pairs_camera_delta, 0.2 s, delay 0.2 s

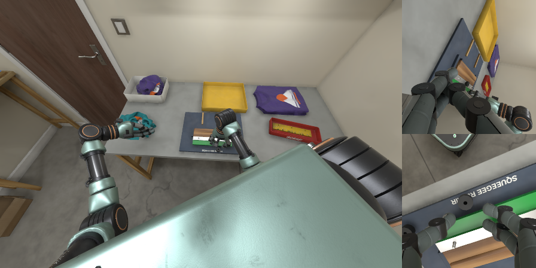R 101 59 764, 0 53 85, -92 -32 20, 36, tips 0 -27 145, 12 26 147, -12 26 147. L -252 -36 668, 69 -17 70, 40 -72 -57, 0, tips 0 -28 138, 12 -24 155, -12 -20 154. Base. Camera 1554, 0 -53 -85

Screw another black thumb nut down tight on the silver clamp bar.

R: position x=+4 y=+8 z=-4 rotation rx=-0.1 ry=-16.9 rz=-27.7 grip=-1 thumb thumb_x=+0 thumb_y=-1 thumb_z=+0 index index_x=+0 index_y=+1 index_z=+0 middle middle_x=+0 middle_y=+1 middle_z=+0 | L: position x=+0 y=+0 z=+0 thumb thumb_x=+0 thumb_y=-7 thumb_z=-6 index index_x=+0 index_y=+6 index_z=+0 middle middle_x=+0 middle_y=+6 middle_z=-1 | base forward=+0 left=+0 turn_left=+0.0
